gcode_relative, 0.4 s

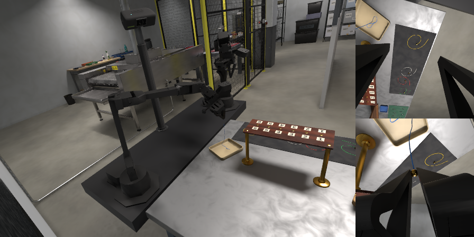R 313 -67 195, 26 42 -87, -81 58 4, 8. L 270 107 329, 4 5 -100, 3 100 5, 66. Camera 696 -799 616, -61 66 -43, 78 60 -18

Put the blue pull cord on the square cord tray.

T1 G91 G1 X-1.0 Y-1.1 Z-53.1 A-0.4 B0.4 C-0.1 S0.0
